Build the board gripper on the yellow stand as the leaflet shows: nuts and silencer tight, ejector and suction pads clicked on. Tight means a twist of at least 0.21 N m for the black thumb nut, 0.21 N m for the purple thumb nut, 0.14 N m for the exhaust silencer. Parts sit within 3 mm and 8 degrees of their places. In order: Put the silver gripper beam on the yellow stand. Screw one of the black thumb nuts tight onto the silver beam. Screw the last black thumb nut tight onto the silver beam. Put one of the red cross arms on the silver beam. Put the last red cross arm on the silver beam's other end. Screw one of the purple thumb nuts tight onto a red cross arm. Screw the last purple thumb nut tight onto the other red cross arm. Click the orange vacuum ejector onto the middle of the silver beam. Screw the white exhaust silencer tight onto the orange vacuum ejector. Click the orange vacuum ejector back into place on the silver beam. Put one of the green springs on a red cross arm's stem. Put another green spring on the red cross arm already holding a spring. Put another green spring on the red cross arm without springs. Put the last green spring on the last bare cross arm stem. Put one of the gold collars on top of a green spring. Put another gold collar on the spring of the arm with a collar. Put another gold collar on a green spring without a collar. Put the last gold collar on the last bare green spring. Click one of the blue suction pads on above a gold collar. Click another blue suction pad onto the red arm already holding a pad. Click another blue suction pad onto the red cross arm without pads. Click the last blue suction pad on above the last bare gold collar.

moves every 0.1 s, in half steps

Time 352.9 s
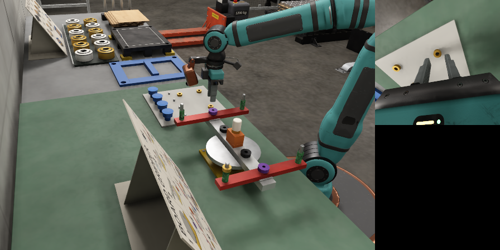C533 R530650526500600500516500401034

hold
hold
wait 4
R502498498
R503496496
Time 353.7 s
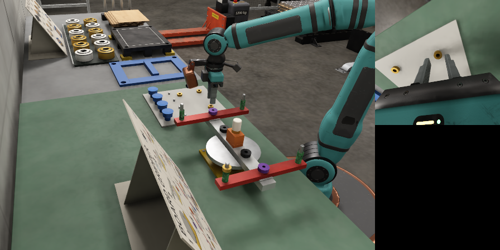C533 R530651526500600500516500401034

hold
hold
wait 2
R502504500
R502512500
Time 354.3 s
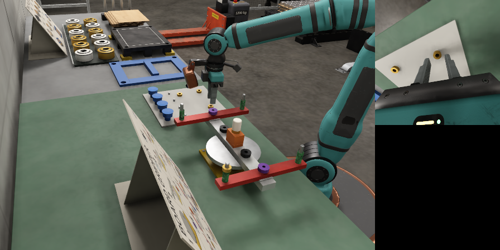C533 R530651526500600500516500401034

R502526500
R502536498
R502536498
R502528498
